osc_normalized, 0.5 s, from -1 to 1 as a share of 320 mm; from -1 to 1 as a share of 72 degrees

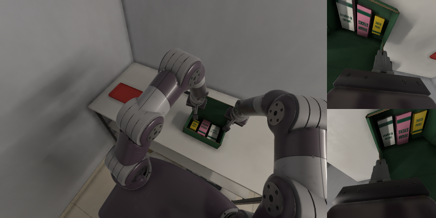R 520 -94 183, 31 -1 -95, 10 100 2, 2. L 517 106 179, 31 3 -95, -12 99 -1, 2. Base. Head 29 54. Camera 7 35 848, 51 28 -81, 48 -88 0

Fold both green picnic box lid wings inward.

[0.003, -0.072, 0.112, -0.030, 0.054, 0.287, 0.15, 0.000, 0.069, 0.108, 0.024, 0.042, -0.262, 0.15, 0.000, 0.000, 0.000, 0.000, 0.000]
